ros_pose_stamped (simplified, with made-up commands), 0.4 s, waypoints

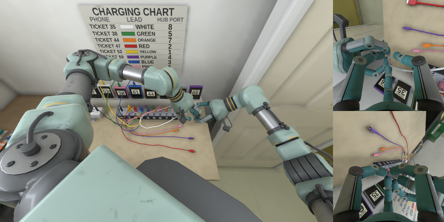R 470 132 107, -42 67 -62, -32 52 79, 11, tips 0 -12 132, 13 5 133, -13 6 133. L 460 143 136, 34 -41 -85, -80 34 -49, 25, tips 0 21 147, 18 -10 147, -18 -10 147. Base. Head 33 50. Camera 91 44 601, 54 35 -77, 55 -84 0
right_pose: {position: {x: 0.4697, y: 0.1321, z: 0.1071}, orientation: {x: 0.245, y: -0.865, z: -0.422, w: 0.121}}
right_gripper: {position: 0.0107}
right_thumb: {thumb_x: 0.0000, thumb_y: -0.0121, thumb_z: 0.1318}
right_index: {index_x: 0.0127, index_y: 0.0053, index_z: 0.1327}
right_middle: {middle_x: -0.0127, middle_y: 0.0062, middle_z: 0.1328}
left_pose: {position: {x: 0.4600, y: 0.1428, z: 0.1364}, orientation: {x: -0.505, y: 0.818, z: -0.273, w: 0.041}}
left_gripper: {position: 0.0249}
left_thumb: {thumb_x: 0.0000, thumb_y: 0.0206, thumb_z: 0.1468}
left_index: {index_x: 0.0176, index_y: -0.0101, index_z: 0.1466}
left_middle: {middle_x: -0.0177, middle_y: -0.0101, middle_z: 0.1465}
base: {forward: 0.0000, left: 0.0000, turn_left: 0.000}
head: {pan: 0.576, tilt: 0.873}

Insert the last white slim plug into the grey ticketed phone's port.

right_pose: {position: {x: 0.4696, y: 0.1322, z: 0.1073}, orientation: {x: 0.244, y: -0.865, z: -0.422, w: 0.121}}
right_gripper: {position: 0.0000}
right_thumb: {thumb_x: 0.0000, thumb_y: -0.0111, thumb_z: 0.1312}
right_index: {index_x: 0.0077, index_y: 0.0044, index_z: 0.1298}
right_middle: {middle_x: -0.0075, middle_y: 0.0045, middle_z: 0.1298}
left_pose: {position: {x: 0.4599, y: 0.1432, z: 0.1372}, orientation: {x: -0.505, y: 0.818, z: -0.273, w: 0.041}}
left_gripper: {position: 0.0143}
left_thumb: {thumb_x: 0.0000, thumb_y: 0.0146, thumb_z: 0.1468}
left_index: {index_x: 0.0136, index_y: -0.0071, index_z: 0.1466}
left_middle: {middle_x: -0.0137, middle_y: -0.0081, middle_z: 0.1465}
base: {forward: 0.0000, left: -0.0001, turn_left: 0.000}
head: {pan: 0.574, tilt: 0.873}
